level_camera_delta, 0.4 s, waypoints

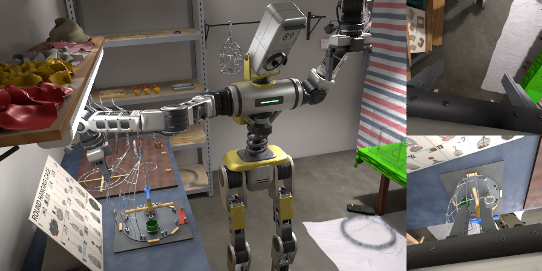R -359 561 1035, 20 98 5, -24 0 97, 21. L 429 260 1055, 0 100 0, 97 0 24, 110. Base. Camera 791, -2 38 92, 100 6 0

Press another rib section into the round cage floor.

R525507504500502500479 L501500500 B500500500
